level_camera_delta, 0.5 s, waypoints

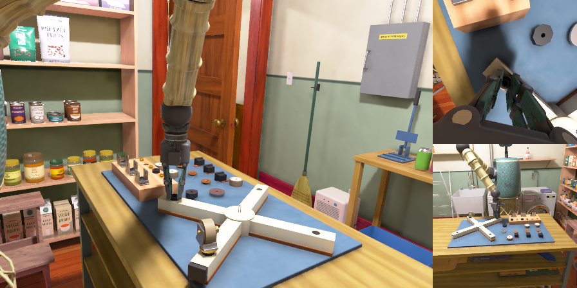R -102 365 862, 0 100 0, 100 0 6, 18. Base. Camera 449, 1 25 97, 100 -5 0

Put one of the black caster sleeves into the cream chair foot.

R500504501500501500507 B500500500
